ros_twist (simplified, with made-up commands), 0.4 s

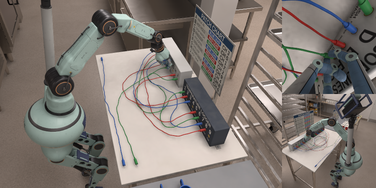R 613 177 57, 39 -1 -92, 92 -1 39, 17, tips 0 28 100, 11 0 142, -11 0 142. Base. Camera 131 -1050 1037, 18 71 -68, 97 -24 0

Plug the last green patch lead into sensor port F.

twist: {linear: {x: 0.000, y: 0.000, z: 0.000}, angular: {x: 0.00, y: 0.00, z: 0.00}}
gripper: {position: 0.030}
thumb: {thumb_x: 0.000, thumb_y: 0.000, thumb_z: 0.002}
index: {index_x: 0.068, index_y: 0.016, index_z: 0.019}
middle: {middle_x: -0.069, middle_y: 0.016, middle_z: 0.019}
cmd_vel: {linear: {x: 0.000, y: 0.000}, angular: {z: 0.000}}
